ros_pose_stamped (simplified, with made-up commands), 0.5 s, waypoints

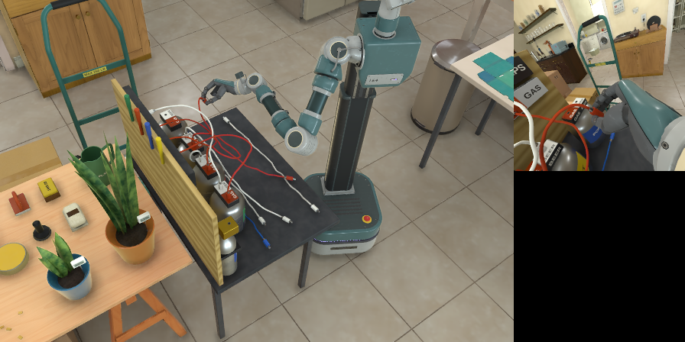R -20 -651 964, 39 -76 -53, -85 -51 11, 11, tips 14 32 124, 23 58 125, 6 59 125, -10 43 56, -22 42 51. Base. Camera 1500 -564 2334, -64 5 -77, 7 100 1
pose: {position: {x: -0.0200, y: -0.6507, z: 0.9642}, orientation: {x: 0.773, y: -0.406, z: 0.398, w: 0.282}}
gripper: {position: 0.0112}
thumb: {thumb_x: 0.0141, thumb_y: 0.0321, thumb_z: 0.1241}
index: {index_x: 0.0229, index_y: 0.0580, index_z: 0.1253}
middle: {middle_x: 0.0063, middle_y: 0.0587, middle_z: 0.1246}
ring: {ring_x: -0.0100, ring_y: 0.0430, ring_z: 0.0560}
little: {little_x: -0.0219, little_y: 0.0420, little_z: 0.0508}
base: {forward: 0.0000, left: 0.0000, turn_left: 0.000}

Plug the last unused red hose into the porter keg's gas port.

pose: {position: {x: 0.0037, y: -0.6892, z: 0.9545}, orientation: {x: 0.595, y: -0.449, z: 0.545, w: 0.384}}
gripper: {position: 0.0000}
thumb: {thumb_x: 0.0167, thumb_y: 0.0531, thumb_z: 0.1163}
index: {index_x: 0.0212, index_y: 0.0467, index_z: 0.1209}
middle: {middle_x: 0.0057, middle_y: 0.0496, middle_z: 0.1205}
ring: {ring_x: -0.0103, ring_y: 0.0425, ring_z: 0.0563}
little: {little_x: -0.0214, little_y: 0.0417, little_z: 0.0510}
